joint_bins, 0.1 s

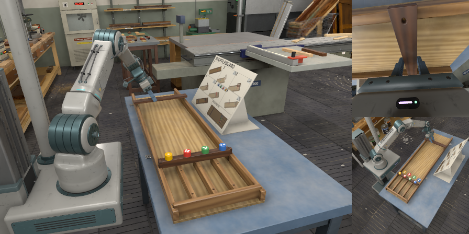R joints -70 52 6 69 -37 55 89, 342 624 924, 44 4 -90, -8 100 0, 35. Torso joints 519. Base. Camera 242 -706 1419, 15 90 -42, 98 -18 -3

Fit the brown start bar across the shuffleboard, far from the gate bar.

128 129 128 127 128 128 128 58 128 128 128 128
